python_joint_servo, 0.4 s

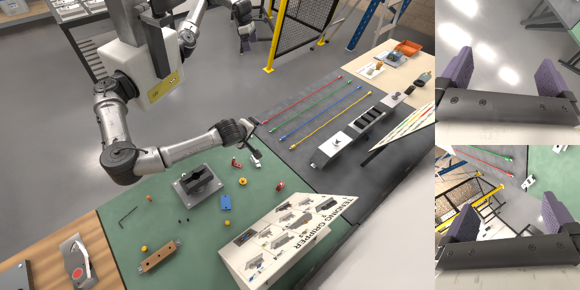R joints 97 36 -94 96 -64 44 65, 579 -37 242, 16 74 -66, -18 -63 -75, 94. L joints 55 117 -39 135 -78 73 37, 299 468 295, 38 4 -92, 16 -99 3, 94. Torso joints 343. Base. Camera 756 -530 868, -33 49 -81, 83 56 0
right.servo_j([1.691, 0.628, -1.644, 1.669, -1.119, 0.767, 1.140])
right.gripper.move(0.094)
left.servo_j([0.964, 2.041, -0.675, 2.362, -1.353, 1.281, 0.645])
left.gripper.move(0.094)
torso.move(0.343)
base.move(0.000, 0.000, 0.000)

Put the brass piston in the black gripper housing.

right.servo_j([1.757, 0.570, -1.736, 1.629, -1.437, 1.033, 1.018])
left.servo_j([0.964, 2.041, -0.673, 2.361, -1.351, 1.283, 0.644])
